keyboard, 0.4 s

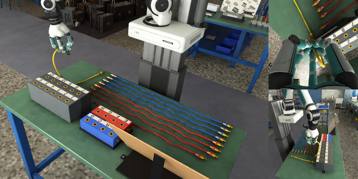R -331 544 1118, 18 98 5, -55 14 -83, 14, tips 0 -16 142, 11 -5 145, 10 10 145, -10 11 145, -12 -6 145. Base. Camera 798, 4 57 82, 100 -6 0

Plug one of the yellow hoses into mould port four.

> a34 r10 s89 k16 q4 j13 x14 index -1 1 0 middle 0 -2 0 ring 0 -1 0 little 2 0 0
